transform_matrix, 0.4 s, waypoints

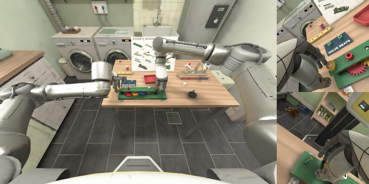R 564 -146 83, 0 0 -100, -100 0 0, 30, tips 15 28 134, 26 74 136, 7 74 135, -11 44 71. L 552 138 83, 0 0 -100, -100 -7 0, 31, tips 15 -27 134, 26 -74 136, 7 -74 135, -11 -43 71. Base. Head 0 48. Camera 134 0 512, 67 0 -75, 0 -100 0
right matrix: 0.001 -1.000 0.000 0.564 -1.000 -0.001 0.003 -0.146 -0.003 0.000 -1.000 0.083; gripper: 0.030; thumb: 0.015 0.028 0.134; index: 0.026 0.074 0.136; middle: 0.007 0.074 0.135; ring: -0.011 0.044 0.071
left matrix: 0.075 -0.997 0.000 0.552 -0.997 -0.075 -0.003 0.138 0.003 0.000 -1.000 0.083; gripper: 0.031; thumb: 0.015 -0.027 0.134; index: 0.026 -0.074 0.136; middle: 0.007 -0.074 0.135; ring: -0.011 -0.043 0.071
base: 0.000 0.000 0.000
head: -0.001 0.838

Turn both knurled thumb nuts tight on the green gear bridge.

right matrix: 0.002 -1.000 0.004 0.562 -1.000 -0.002 -0.003 -0.098 0.003 -0.004 -1.000 0.083; gripper: 0.029
left matrix: 0.072 -0.997 0.004 0.558 -0.997 -0.072 -0.001 0.090 0.001 -0.004 -1.000 0.083; index: 0.025 -0.074 0.136
head: -0.002 0.838
